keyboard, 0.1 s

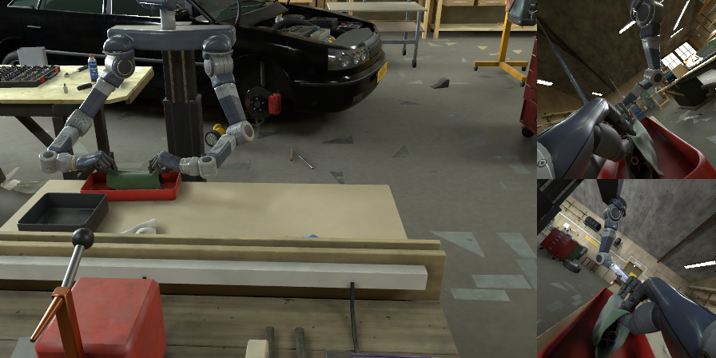R -611 840 1871, 71 70 11, 69 -72 11, 0, tips 14 38 125, 21 50 125, 7 49 126, -10 43 56, -22 42 51. L -460 838 1875, -77 62 17, 60 79 -13, 0, tips 14 -33 124, 23 -44 124, 6 -45 125, -10 -43 56, -22 -41 51. Base. Camera 1744, 0 43 90, 100 1 0

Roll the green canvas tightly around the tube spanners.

R> w3 L> w3
